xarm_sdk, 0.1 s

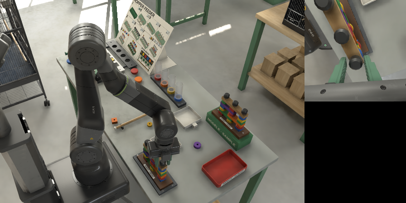R 294 -164 137, 0 0 -100, 95 -31 0, 35. Base. Camera -89 -707 1143, 37 60 -71, 86 -51 1
arm.set_servo_cartesian([293.8, -164.3, 137.3, -179.8, -0.2, 71.9])
arm.set_gripper_position(270)
base.move(0.0, 0.0, 0.0)

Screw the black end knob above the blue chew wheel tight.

arm.set_servo_cartesian([294.5, -163.8, 137.0, -180.3, 0.0, 97.9])
